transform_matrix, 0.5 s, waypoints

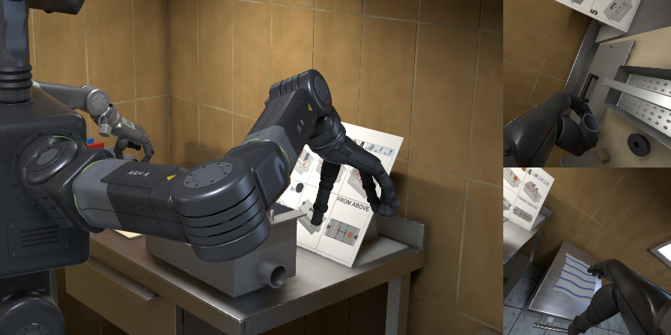R 427 -332 275, 0 0 -100, 100 0 0, 96, tips 15 -12 123, 21 106 124, 4 106 125, -13 107 122, -28 104 102. L 450 653 90, 7 33 -94, -98 21 0, 33, tips 15 -23 124, 23 -71 125, 6 -72 125, -10 -42 56, -22 -42 51. Base. Camera -317 -1337 723, 47 83 -29, 87 -49 1
right matrix: 0.000 1.000 -0.002 0.427 1.000 0.000 -0.001 -0.332 -0.001 -0.002 -1.000 0.275; gripper: 0.096; thumb: 0.015 -0.012 0.123; index: 0.021 0.106 0.124; middle: 0.004 0.106 0.125; ring: -0.013 0.107 0.122; little: -0.028 0.104 0.102
left matrix: -0.196 -0.978 0.071 0.450 -0.920 0.208 0.331 0.653 -0.338 0.000 -0.941 0.090; gripper: 0.033; thumb: 0.015 -0.023 0.124; index: 0.023 -0.071 0.125; middle: 0.006 -0.072 0.125; ring: -0.010 -0.042 0.056; little: -0.022 -0.042 0.051
base: 0.000 0.000 0.000

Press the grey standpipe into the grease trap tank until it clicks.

right matrix: 0.000 1.000 -0.003 0.427 1.000 0.000 -0.001 -0.332 -0.001 -0.003 -1.000 0.275
left matrix: -0.088 -0.996 0.030 0.486 -0.936 0.093 0.339 0.589 -0.341 0.001 -0.940 0.123; gripper: 0.018; thumb: 0.016 -0.042 0.119; index: 0.022 -0.061 0.123; middle: 0.006 -0.062 0.122; ring: -0.011 -0.043 0.056; little: -0.021 -0.041 0.051
